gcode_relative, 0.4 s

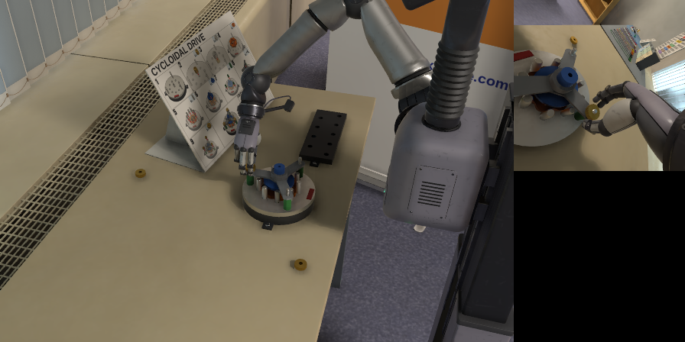R 446 -100 93, 1 -1 -100, -3 100 -1, 34, tips 13 15 105, 20 62 105, 5 62 105, -9 34 55. Base. Camera 126 922 903, 23 -76 -61, -96 -28 0

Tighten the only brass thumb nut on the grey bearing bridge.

G91 G1 X0.3 Y0.2 Z-0.8 A0.2 B0.2 C32.4 S22.9
M100 (thumb) 0.0 3.0 0.0
M100 (index) 0.0 -5.4 0.0
M100 (middle) 0.0 -2.9 -0.4
